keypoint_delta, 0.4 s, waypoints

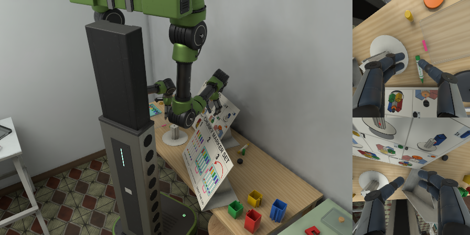R 184 932 1425, 10 99 -11, 67 -15 -72, 28, tips 0 -23 145, 12 22 147, -12 22 147. L -92 1070 1599, -6 97 -22, -8 21 97, 28, tips 0 23 145, 12 -22 146, -12 -22 146. Base. Camera 1169, -2 56 83, 100 3 0

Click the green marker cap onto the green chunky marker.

R597497391511499503494500501t500500500i500500500m500500500 L559525504498497550530516547t500499500i500499501m500499501 B500500500
